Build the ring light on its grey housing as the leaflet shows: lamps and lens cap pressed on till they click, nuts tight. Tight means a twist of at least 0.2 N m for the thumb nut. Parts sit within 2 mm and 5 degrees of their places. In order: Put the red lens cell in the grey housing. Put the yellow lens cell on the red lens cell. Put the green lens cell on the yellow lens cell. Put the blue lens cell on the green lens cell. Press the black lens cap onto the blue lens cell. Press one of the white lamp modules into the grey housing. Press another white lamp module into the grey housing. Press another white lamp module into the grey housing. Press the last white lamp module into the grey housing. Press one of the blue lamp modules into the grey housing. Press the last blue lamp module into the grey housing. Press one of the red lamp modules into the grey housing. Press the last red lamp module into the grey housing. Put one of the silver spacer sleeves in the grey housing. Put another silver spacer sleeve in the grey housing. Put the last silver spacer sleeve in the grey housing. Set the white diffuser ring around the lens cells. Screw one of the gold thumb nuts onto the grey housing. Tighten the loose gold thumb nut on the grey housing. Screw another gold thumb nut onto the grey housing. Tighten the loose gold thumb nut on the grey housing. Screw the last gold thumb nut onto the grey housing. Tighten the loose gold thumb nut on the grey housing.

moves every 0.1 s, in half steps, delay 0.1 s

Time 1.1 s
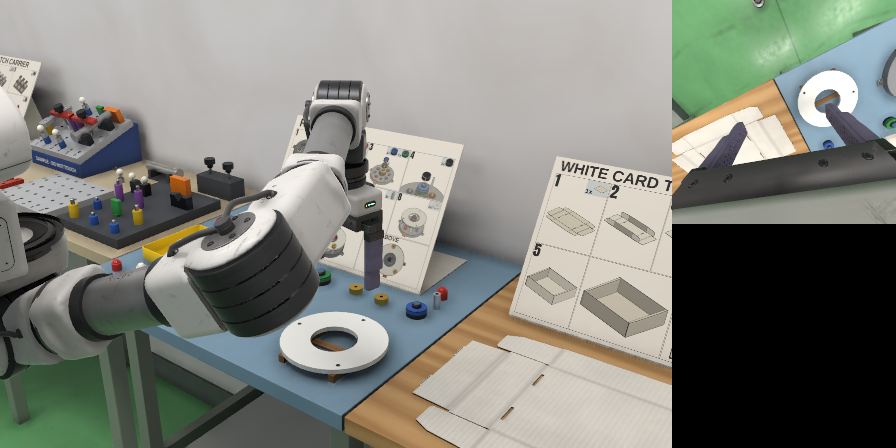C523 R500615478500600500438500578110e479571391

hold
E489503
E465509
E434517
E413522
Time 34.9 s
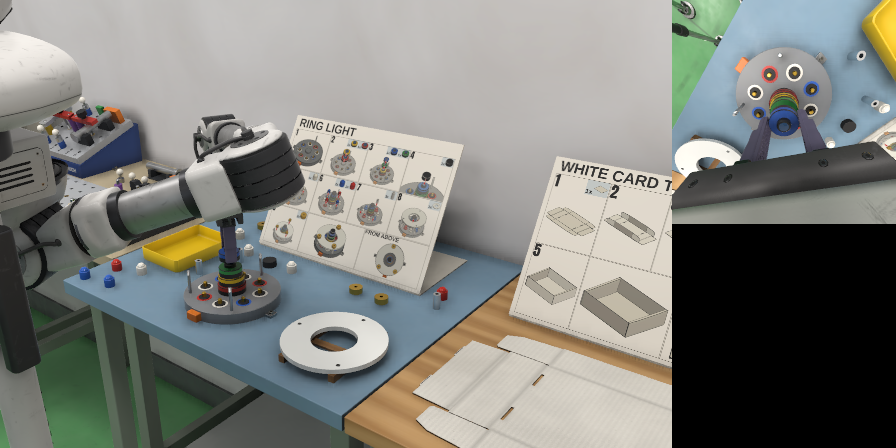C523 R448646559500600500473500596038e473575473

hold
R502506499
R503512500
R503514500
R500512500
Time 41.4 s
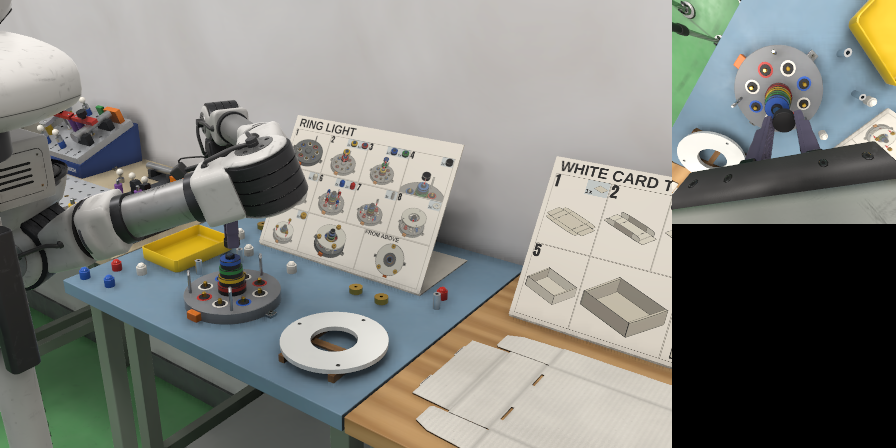C523 R449640560500600500473500596029e475578475

R496506493
hold
hold
R501506502
R501512502
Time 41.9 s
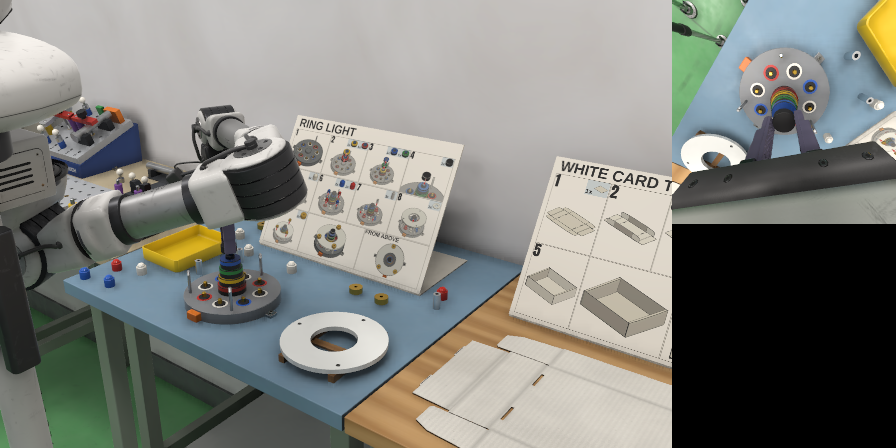C523 R448642559500600500473500596029e474578473

R500516500
R500516500
R500516500
R500516500
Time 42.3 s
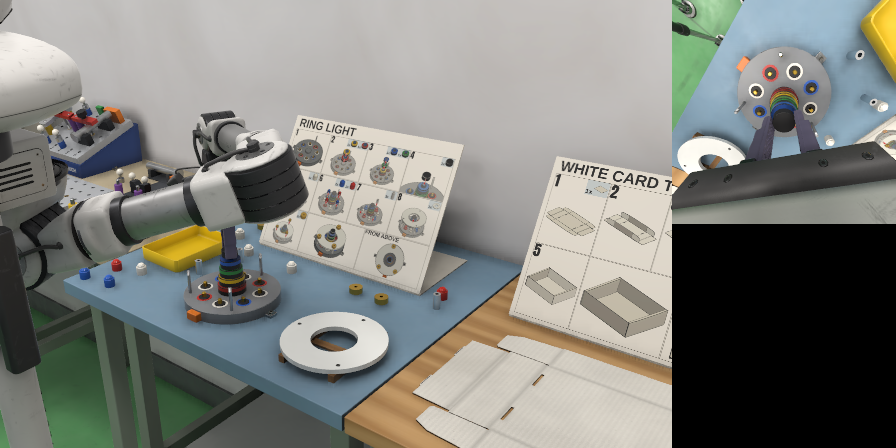C523 R448644559500600500473500596029e475579473

R500516500
R500518500
hold
hold
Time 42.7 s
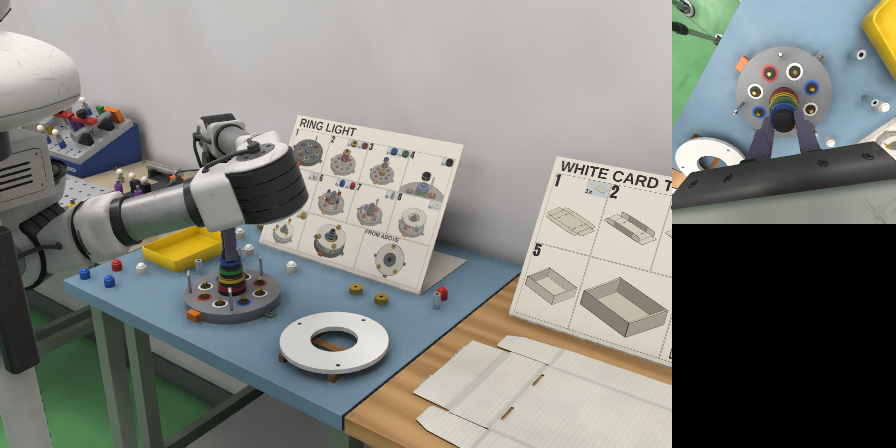C523 R448645559501600500473500596029e475579473

hold
R500504500
R500496500
hold
R499496498
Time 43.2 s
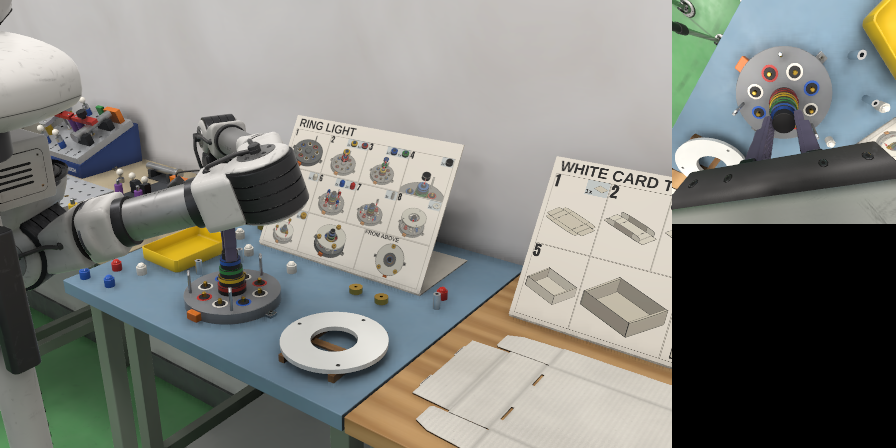C523 R448645559500600500473500596029e475580473

hold
hold
R500494500
R500490500
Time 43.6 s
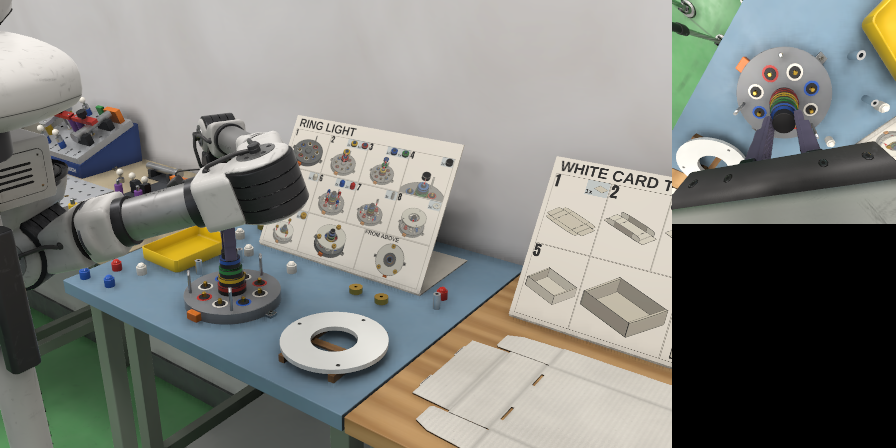C523 R448645559500600500473500596029e475579473

R500488500
R500488500
hold
hold
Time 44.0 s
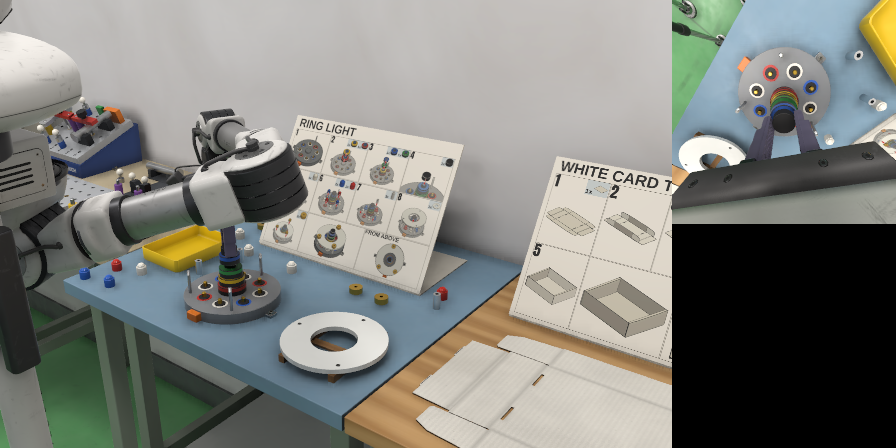C523 R448643559500600500473500596029e475578473

hold
R501504502
R501510502
R500514503
